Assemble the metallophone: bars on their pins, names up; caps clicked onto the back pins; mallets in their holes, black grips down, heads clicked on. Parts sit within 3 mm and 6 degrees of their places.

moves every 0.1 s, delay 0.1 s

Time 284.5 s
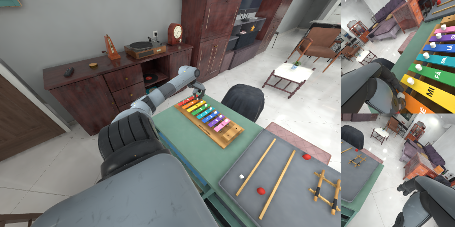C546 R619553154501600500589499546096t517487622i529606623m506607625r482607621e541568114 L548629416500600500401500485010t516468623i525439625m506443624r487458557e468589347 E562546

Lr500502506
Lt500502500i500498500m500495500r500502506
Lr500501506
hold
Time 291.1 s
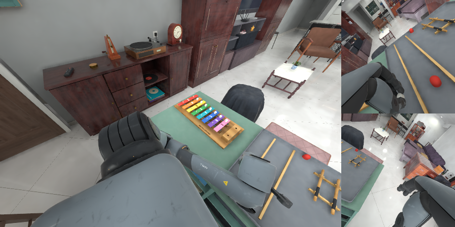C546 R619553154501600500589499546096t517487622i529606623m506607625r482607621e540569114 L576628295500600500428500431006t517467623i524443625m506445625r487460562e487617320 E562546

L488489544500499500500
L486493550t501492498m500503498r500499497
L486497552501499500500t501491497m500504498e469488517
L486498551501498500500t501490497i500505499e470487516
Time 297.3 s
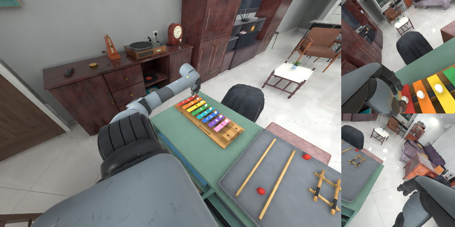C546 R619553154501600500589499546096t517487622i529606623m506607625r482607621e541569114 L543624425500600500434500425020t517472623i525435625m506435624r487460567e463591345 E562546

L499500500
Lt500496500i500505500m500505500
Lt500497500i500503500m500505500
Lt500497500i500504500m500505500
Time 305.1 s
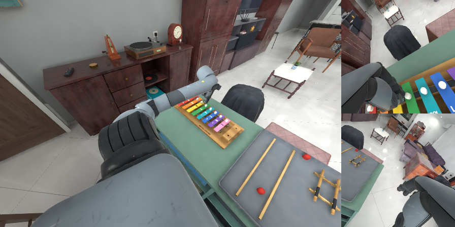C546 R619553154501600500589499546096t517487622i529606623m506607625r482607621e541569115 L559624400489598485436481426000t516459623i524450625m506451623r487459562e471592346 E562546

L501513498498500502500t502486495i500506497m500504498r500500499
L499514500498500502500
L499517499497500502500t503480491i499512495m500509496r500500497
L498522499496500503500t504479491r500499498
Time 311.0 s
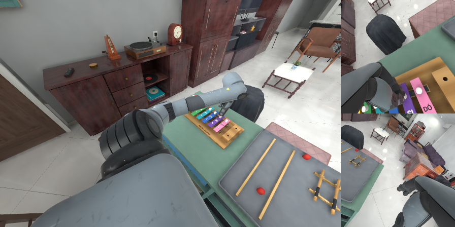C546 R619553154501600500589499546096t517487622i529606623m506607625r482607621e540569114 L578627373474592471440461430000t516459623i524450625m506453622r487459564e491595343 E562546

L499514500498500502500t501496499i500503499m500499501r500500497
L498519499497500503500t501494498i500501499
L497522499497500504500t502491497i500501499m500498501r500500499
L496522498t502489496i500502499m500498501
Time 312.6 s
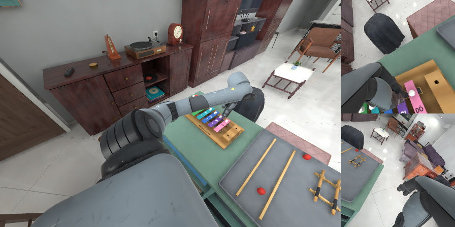C546 R619552154501600500589499546096t517487622i529606623m506607625r482607621e541568115 L582624367471590468441457431000t517459624i524449625m506453623r487459560e497593343 E562546

L507509492499500501500
L502511498499500501500t503475489i499514494m500508495
L499512500499500502500t504471485i499517492m500511493r500499499
L499514499498500503500t504475487i499515493m500509494r500500497
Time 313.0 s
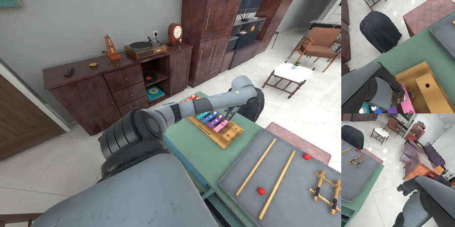C546 R619552154501600500589499546096t517487622i529606623m506607625r482607621e541568114 L584627365470589467442455432000t516456623i524448625m506453622r487459562e498594342 E562546

L498518499498500503500t505473486i498519492m500513494r500500497
L497521499498500503500t504477489i499516494m500510496r500499498
L497521499t503481492i499513495m500507497r500499500
L496521498t503485494i499509496m500503498r500500501
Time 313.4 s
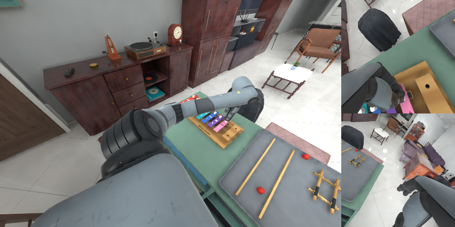C546 R619553154501600500589499546096t517487622i529606623m506607625r482607621e541569115 L585628366468588465443453432000t516459623i524452624m506457622r487458559e502593342 E562546

Lt502489496i500506498m500501500r500500502
Lt501493498i500503499m500498501r500501503
hold
Rr500499500 Lr500501502
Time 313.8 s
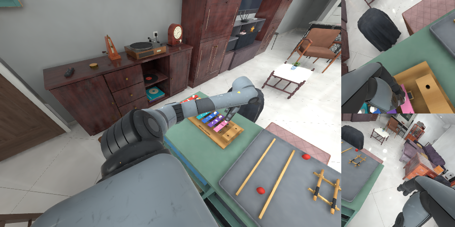C546 R619553154501600500589499546096t517487622i529606623m506607625r482607621e541569115 L585628366468588465443453432000t516461623i524452624m506458621r487459561e501593342 E562546

Rr502480501 Lr500500502
Rr504449488
Rr505439458
Rr503460449
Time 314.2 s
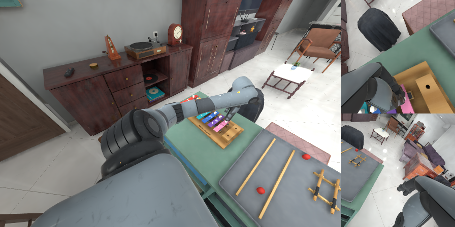C546 R619553154501600500589499546096t517487622i529606623m506607625r486566615e541569115 L586628366468588465443453433000t516461623i524452624m506457621r487459563e502593342 E562546

Rr500487463
Rr500499485 Lt502492498i500502499m500497502
Rr500500495 Lt502493498
R502501503t500503501i500498501m500497500 L495519497t502492498
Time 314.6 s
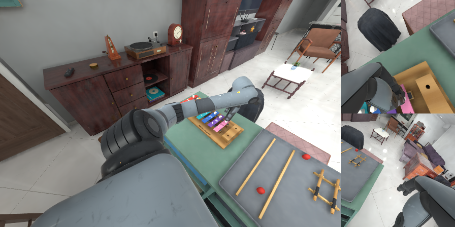C546 R619553154501600500589499546096t517487622i529606623m506607625r487540569e541569115 L586628366468588465443453433000t516461623i524452624m506457621r487459564e502593342 E562546

R503505501500502500500t500508502i499492501m500492500 L495515497499500501500t502494498i500498500m500493502
R505511499500505500500t500512502i499489501m500488500 L495511497500500500500t502493498m500494502
R506519496500508500500t500511501i499488500m500488500 L496503498501500499500t502491497i500500499
R508526493500511500500t500511500i499489500m500488500 L497496498501500498500t502488497i500503499m500499501r500500499
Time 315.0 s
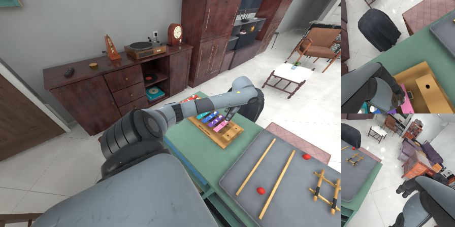C546 R620557152501600500592499540079t517499624i528594625m506595625r487540567e538571115 L585628365469589466443454432000t516460623i524451624m506454622r487459564e500594342 E562546

R509534490499515500500t500509499i499488500m500488500 L498488499t502487496i500504498r500500497
R510539487499517500500t500510500i499488500m500488500 L498480500501500499500t502489497i500504498
R511542486500518500500t500511500i499489500m500488500 L498476499t501493498i500502499m500499501r500499497
R512544486500518500500t500511500i499488500m500488500e481507501 L496478496t501494499m500498501r500499499
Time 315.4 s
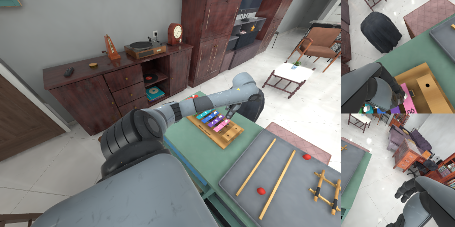C546 R624571148501600500598499520055t517509624i527580625m506581625r487540567e533575115 L584622364471590467442456432000t516459623i524450625m506453623r487459561e499593342 E562546

R512545486500518500500t500510500i499488500m500488500e483505501 L489482491t501496499i500501499r500500501
R511544486500519500500t500509500i499494500m500489500e487505501 L482487487t501497499i500500499m500497501r500501503e482499506
R511543486500518499500t500510500i499494500m500495500 L479491485t501499499i500499499r500501504e476495510
R510540487499517499500t500501499i500497499r500500499 L479493486t501498499e475492510
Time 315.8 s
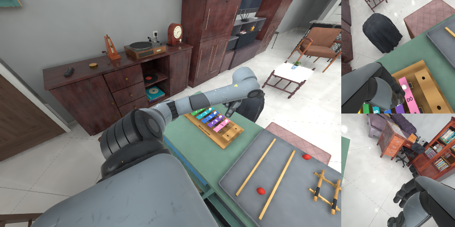C546 R630591141500600500600500492029t517522624i525568625m506567625r487540567e526578115 L578615360471590467442456431000t516460624i524450625m506452623r487459562e495592344 E562546

R509534489499514500500t500505499i500494499m500496499r500500498 L483496487r500500502e478491509
R508527492500511500500t500503500i500499500m500499500r500500499 L487497490e482490508
R505519494500508500500t500503500m500499500 L491498493t501497499e487491506
R503512496500505500500t500500501m500501500r500500501 L494498495r500500499e492492504
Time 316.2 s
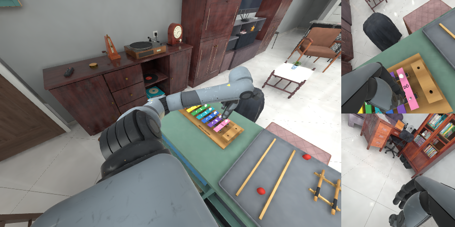C546 R634605137500600500596500471020t517527623i525564625m506565624r487540566e525580116 L571612355471590467442456432000t516461624i524451624m506450624r487459565e484587349 E562546

Rt500501500 Le496496502
R500501499500501499500 L499500500
R500500500 Li500498500
Lt501497499i500498500r500500499
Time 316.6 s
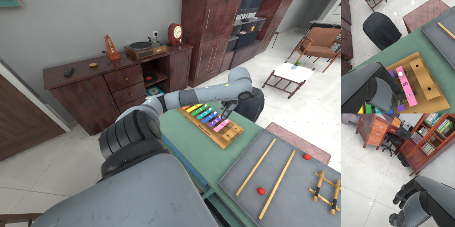C546 R634607136501600500595499469020t517528623i525565625m506565624r487540567e525581116 L570612354471590467442456432000t516461624i524451624m506450624r487459564e483586349 E562546

Li500498500
Li500498500m500501500
Li500498500
Lt500497499i500498500
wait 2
Li500497500
Li500497500
Li500497500
Li500497500
Li500497500
Li500497500
Li500497500
Li500497500
Li500497500
Li500497500
Li500497500
Li500497500
Li500497500
Li500497500
Li500497500
Lt500498499i500497500
R500496500e501495500 L500495500i500497500e500495500
R500488500e501488500 L500488500i500497500e500487500
R500480500e501481500 L500481500t501497499i500497500r500500499e500481500
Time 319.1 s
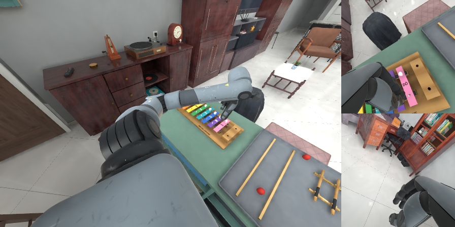C546 R634607136501600500595499469020t517528623i525565625m506565624r487540567e525580116 L570612354471590467442456432000t515461623i524451625m506451624r487459563e483585349 E562546

R499475500e501478500 L499476500i500497500e500478501
R500474500e502478499 L499474500i500497500e501478501
R500478500e501480500 L500477500i500497500e501480500
R500480500e501480500 L500479500i500497500e501480500
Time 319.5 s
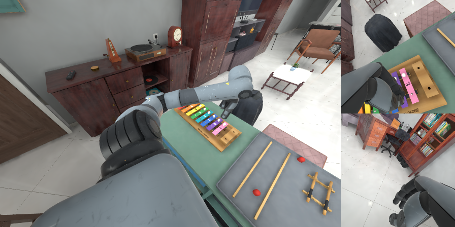C546 R634605136501600500595499469020t517528623i525565625m506565624r487540567e526580116 L570611354471590467442456432000t515461623i524451625m506451624r487459562e483586350 E562546

R500481500e500480500 L500481500i500497500e500480500
R500481500e500480500 L500481500i500497500r500499499e500480500
R500481500e500481500 L500481500i500497500e500480500
R500481500e500481500 L500481500i500497500e500481500
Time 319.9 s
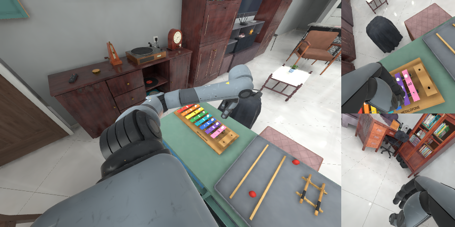C546 R634605136501600500595499469020t517528623i525565625m506565624r487540567e526580116 L570610354471590467442456432000t515461623i524451625m506451624r487459562e483586350 E562546

R500484500e500482500 L500485500i500497500e499482499
R500491500e499485501 L500492500i500497500e498486499
Li500497500e499494499
Li500497500
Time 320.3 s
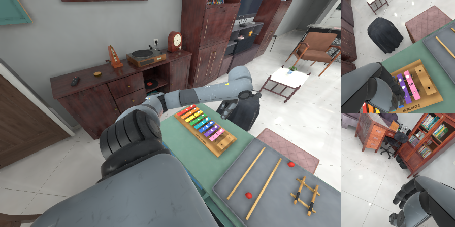C546 R634606136501600500595499469020t517528623i525565625m506565624r487540567e526580116 L570612354471590467442456432000t515461623i524451625m506451624r487458561e483586350 E562546

Li500497500
Li500497500
Li500497500
Lt500497499i500497500 B500500503
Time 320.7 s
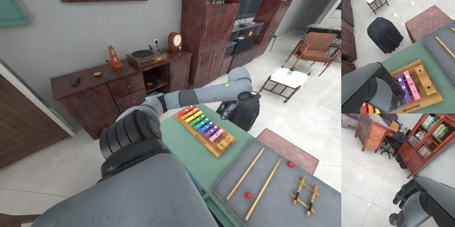C546 R634607136501600500595499469020t517528623i525565625m506565624r487540567e525581116 L570613354471590467442456432000t515461623i524451625m506451624r487458561e483586349 E562546

Li500497500 B500500511
Li500497500 B500500522
L499500501i500497500 B500500534
R500499502 Li500497500 B500500544
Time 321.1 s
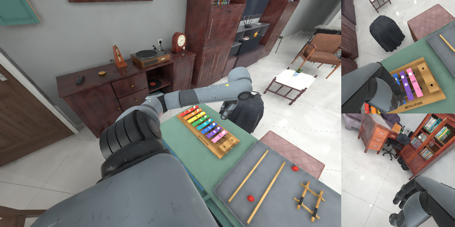C546 R634607136501600500595499469020t517528623i525565625m506565624r487540567e525581117 L570613354470590467442456432000t515461623i524451625m506451624r487458561e483586350 E562546

L498500501i500497500 B500500552
Li500497500 B500500559
R500500501 Li500497500 B500500565
Li500497500 B500500571
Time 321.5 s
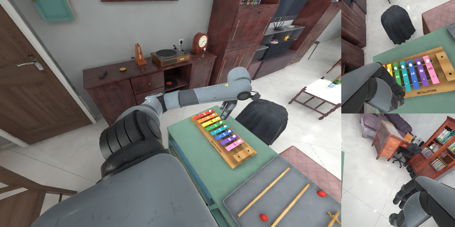C546 R634607137501600500595499469020t517528623i525565625m506565624r487540567e523581115 L570613354471590467442456432000t515461623i524451625m506451624r487458561e485586350 E562546

Li500497500 B500500576
L499500501i500497500 B500500579
Li500497500 B500500580
Li500497500 B500500580
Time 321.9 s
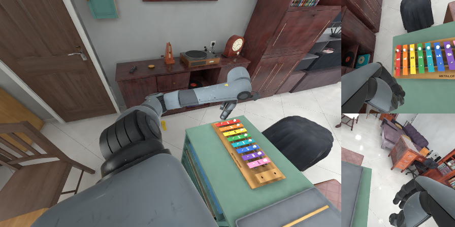C546 R634607137501600500595499469020t517528623i525565625m506565624r487540567e526580116 L570613354471590467442456432000t515461623i524451625m506451624r487458561e482586349 E562546

Li500497500 B500500578
Li500497500 B500500574
Li500497500 B500500569
Li500497500 B500500563
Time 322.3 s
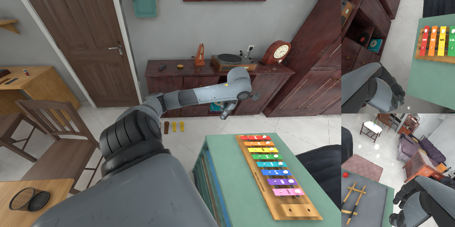C546 R634607137501600500595499469020t517528623i525565625m506565624r487540567e526580116 L570613354471590467442456432000t515461623i524451625m506451624r487458561e482586349 E562546

Li500497500 B500500556
Li500497500 B500500547
R500500499 L501499499i500497500 B500500537
R500500498 Li500497500 B500500527
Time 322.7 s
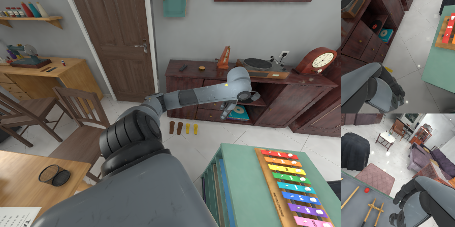C546 R634607137501600500595499469020t517528623i525565625m506565624r487540567e526580116 L570613354471590467442456432000t515461623i524451625m506451624r487458561e482586349 E562546

Li500497500 B500500517
R499500498 L501500499i500497500
Li500497500
Li500497500
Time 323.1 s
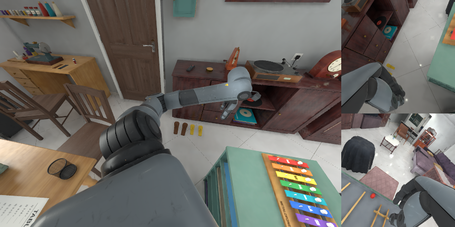C546 R634607136501600500595499469020t517528623i525565625m506565624r487540567e525581116 L570613354471590467442456432000t515461623i524451625m506451624r487458561e483586349 E562546

Li500497500
L500500500i500497500
Li500497500
Li500497500
Li500497500
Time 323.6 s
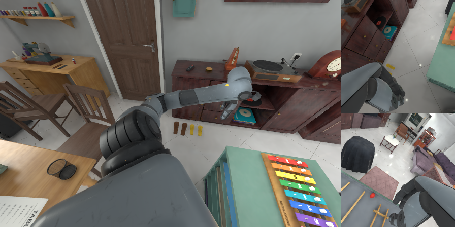C546 R634607136501600500595499469020t517528623i525565625m506565624r487540567e525581116 L570612354471590467442456432000t515461623i524451625m506451624r487458561e483586350 E562546

Li500497500
Li500497500
Li500497500 E499500
Li500497500 E487500
Li500497500 E464500
Li500497500 E434500
Li500497500 E404500
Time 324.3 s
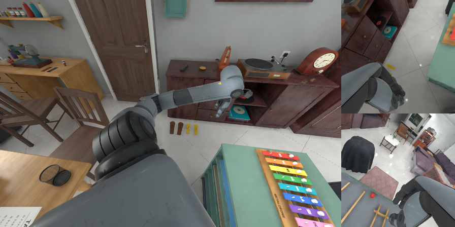C546 R645607154501600500598499481020t517528623i525565625m506565624r487540567e540581121 L554612362475590463451456425000t515461623i524451625m506451624r487458561e468586347 E555546

Li500497500 E377500
Li500497500 E356500
Li500497500 E343500
Li500497500 E337500
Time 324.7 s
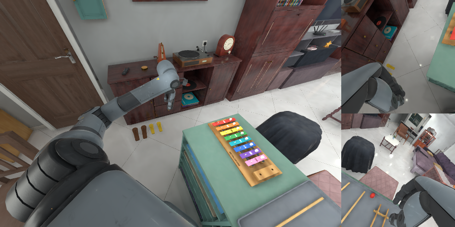C546 R664607234501600501595499530020t517528623i525565625m506565624r487540567e587581154 L486613373495590456492456411000t515461623i524451625m506451624r487458561e417586319 E526546

Li500497500 E340500
Li500497500 E351500
Li500497500 E370500
Li500497500 E395500
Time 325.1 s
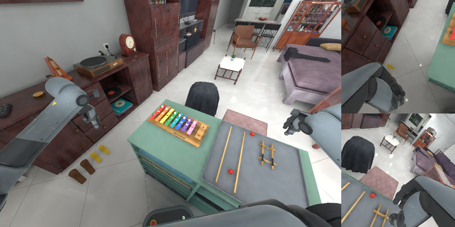C546 R626607339500600501555499584020t517528623i525565625m506565624r487540567e616581228 L399612334524590463551456426000t515461623i524451625m506451624r487458561e380586249 E487546

Li500497500 E425500
Li500497500 E457500
Li500497500
Li500497500
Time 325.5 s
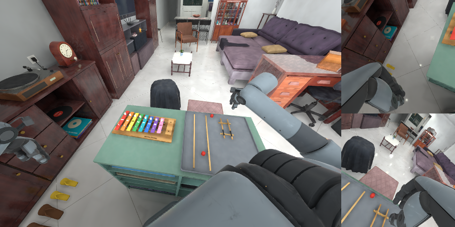C546 R586607374500600501526499597020t517528623i525565625m506565624r487540567e611581266 L372612298535590472571456446000t515461623i524451625m506451624r487458561e381586211 E469546

Li500497500
Li500497500
Li500497500
Li500497500
R500501500500501500500 Li500497500
R500504501500504500500 Li500497500
R501508502500508500500 Li500497500
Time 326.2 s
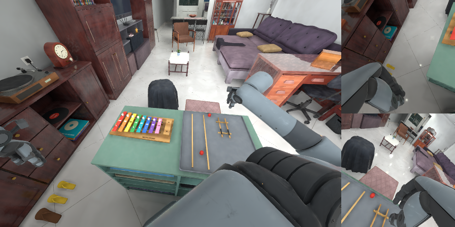C546 R584607375500600501525499597020t517528623i525565625m506565624r487540567e611581268 L371612296535590473572456447000t515461623i524451625m506451624r487458561e381586209 E468546

R502513504500513500500 Li500497500
R502518505500518500500 Li500497500
R502523506500524500500 Li500497500
R502526507500528499500 Li500497500
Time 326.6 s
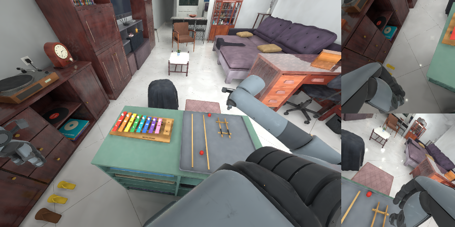C546 R584612376500600501543499590020t517528623i525565625m506565624r487540567e610582271 L371612296535590473572456447000t515461623i524451625m506451624r487458561e381586209 E468546

R502528507499529499500e492507525 Li500497500
R503530508499531500500e489509527 Li500497500
R503531508500532500500 Li500497500
R502531508500531499500 Li500497500
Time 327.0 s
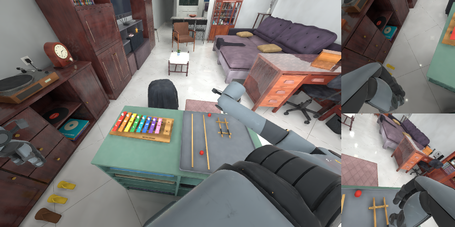C546 R586625379500600500578500563020t517528623i525565625m506565624r487540567e606586281 L371612296535590473572456447000t515461623i524451625m506451624r487458561e381586209 E468546

R502531508500531499500 Li500497500
R503530508500531500500 Li500497500
R503529508500529500500 Li500497500
R502529507500526500500 Li500497500
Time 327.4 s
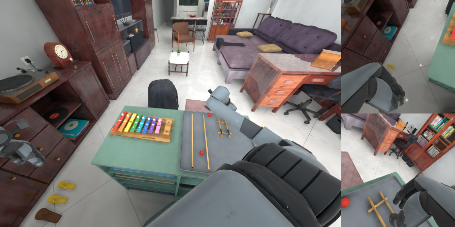C546 R588638383500600500598500520020t517528623i525565625m506565624r487540567e596595293 L371612296535590473572456447000t515461623i524451625m506451624r487458561e381586209 E468546

R501527504500519500500e480510516 Li500497500
R500525502500512500500e486506510 Li500497500
R500519501500506500500e491504505 Li500497500
R500512500500502500500 Li500497500
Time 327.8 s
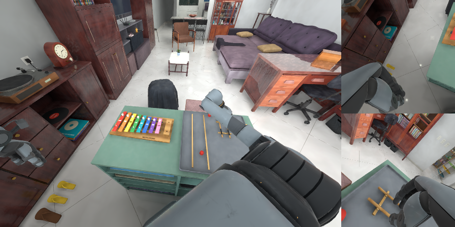C546 R588652385500600500599500488020t517528623i525565625m506565624r487540567e586601300 L371613296535590473572456447000t515461623i524451625m506451624r487458561e381586209 E468546

R501505500 Li500497500
Li500497500
Li500497500
Li500497500
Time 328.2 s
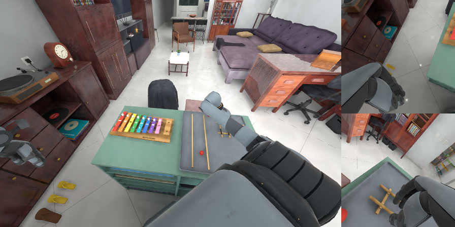C546 R588654385500600500599500487020t517528623i525565625m506565624r487540567e585601300 L371613296535590473572456447000t515461623i524451625m506451624r487458561e381586209 E468546

R500501500 Li500497500
R502507499500501500500 Li500497500
R503514499500502500500 Li500497500
R503518499 Li500497500
R502519499500501500500 Li500497500
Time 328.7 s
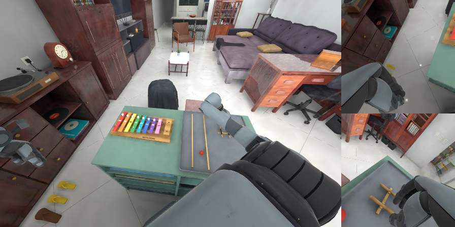C546 R589658385500600500599500486020t517528623i525565625m506565624r487540567e584603300 L371613296535590473572456447000t515461623i524451625m506451624r487458561e381586209 E468546

R501516499 Li500497500
R500512500 Li500497500
R500508500 Li500497500
R500505500 Li500497500
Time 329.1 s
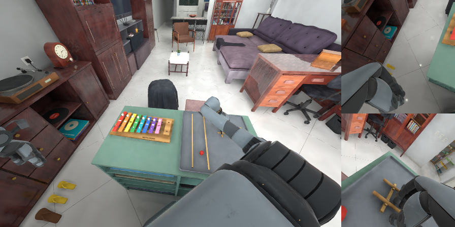C546 R590665385500600500599500485020t517528623i525565625m506565624r487540567e582604300 L371613296535590473572456447000t515461623i524451625m506451624r487458561e381586209 E468546

Li500497500
Li500497500
Li500497500
Li500497500
Rt500503500i500497500m500497500 Li500497500
R500500500t500505500i500495500m500496500 Li500497500
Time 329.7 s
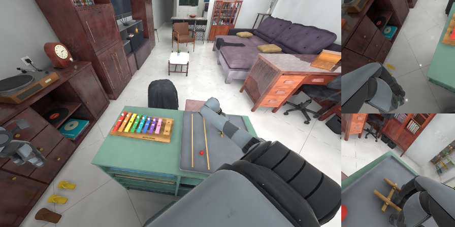C546 R590665385500600500599500485020t517528623i525565625m506565624r487540567e582604301 L371613296535590473572456447000t515461623i524451625m506451624r487458561e381586210 E468546

R500498500m500495500 Li500497500
Rt500504500i499494500m500495500 Li500497500
Rt500504500i500495500m500495500 Lt501497499i500497500
Rt500504500i499494500m500498500 Li500497500
